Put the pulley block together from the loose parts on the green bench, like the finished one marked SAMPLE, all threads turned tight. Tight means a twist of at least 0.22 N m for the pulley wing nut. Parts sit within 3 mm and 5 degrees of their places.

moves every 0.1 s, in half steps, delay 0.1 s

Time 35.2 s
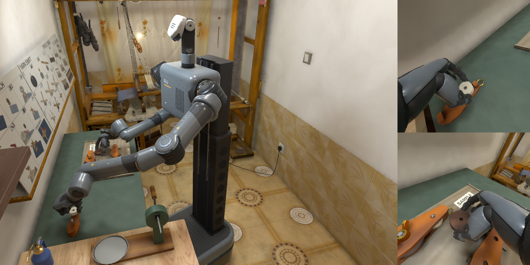C528 R357713587470591470438505578033t517513624i526579625m506545564r486543556e460663635 L369707461504597525600497495018t517479623i525433625m506455563r486457556e474629458

R499450497500498500500e496496510 L500518500
R501436491500494500500e493494512 L500520500
R502430466500484500500e483496508 L502520501
R503432438500472500500e472500504 L500514500
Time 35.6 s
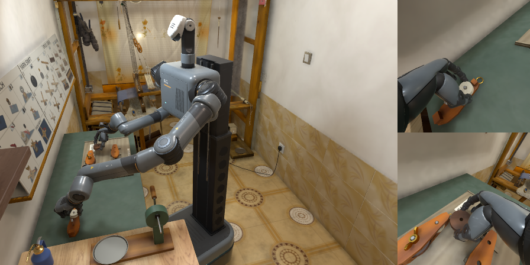C528 R357701584471591469433505574033t517513624i526579625m506545564r486543556e458662637 L369712461504597526600497495019t517479623i525433625m506455563r486457556e473631460

R504444418500464500500t504520497i498481496e461504502
R504458406500458500500e453504496 L500502500
R504470399500452500500e448502496
R505476397500448500500e443500493
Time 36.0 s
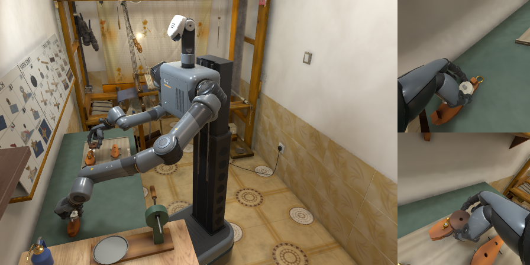C528 R359690561484591461411504546033t518513624i526579625m506545564r486543556e448663636 L369712461504597525600497495019t517479623i525433625m506455563r486457556e472631461

R506482400500448500500e441500492
R505486402498446499500e436498489
R503490401498446499500e432496484
R503492401498446499500e429494477
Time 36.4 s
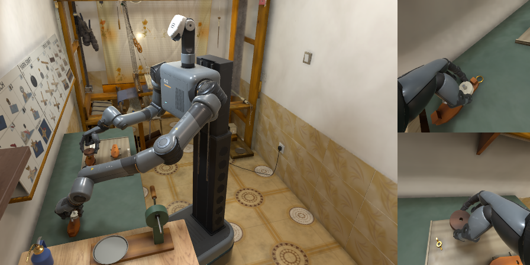C528 R361688541499591458401505512033t518513624i526579625m506545564r486543556e434662633 L369712461504597525600497495019t517479623i525433625m506455563r486457556e472631461

R503494401498446499500e428492472
R504496399499446502500e426490463
R505498394499448502500e425488453
R504500392498450499500
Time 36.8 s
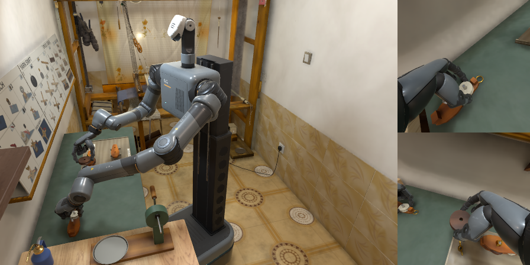C528 R362687519515591461404504472033t518513624i526579625m506545564r486543556e418660625 L369712461504597525600497495019t517479623i525433625m506455563r486457556e472631461

R503504393498454499500
R504506396498460499500
R505510409498468499500
R503512427498476499500
